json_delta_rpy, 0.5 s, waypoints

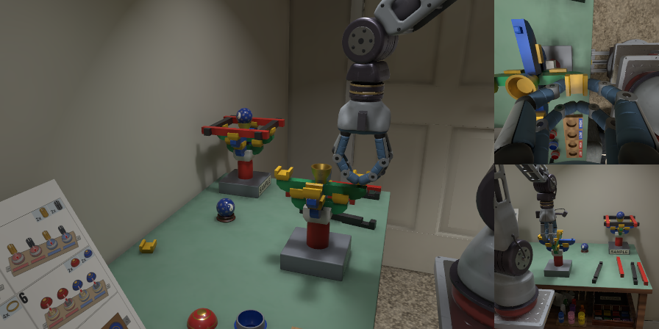R 558 -83 991, 0 -1 -100, -100 -1 0, 26, tips 18 -21 147, 18 21 146, -18 6 141, -18 -6 141. Base. Camera 494 672 1263, 35 -88 -32, -93 -36 -2

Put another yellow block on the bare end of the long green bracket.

{"arm": {"position": {"x": 0.3, "y": -0.1, "z": -7.0}, "rotation": {"roll": 0.0, "pitch": -0.1, "yaw": 0.0}, "thumb": {"thumb_x": 0.0, "thumb_y": -1.0, "thumb_z": 0.0}, "index": {"index_x": 0.0, "index_y": 1.1, "index_z": 0.0}, "middle": {"middle_x": 0.0, "middle_y": 1.1, "middle_z": 0.1}, "ring": {"ring_x": 0.0, "ring_y": -1.1, "ring_z": 0.1}}, "base": {"forward": 0.1, "left": 0.0, "turn_left": 0.0}}
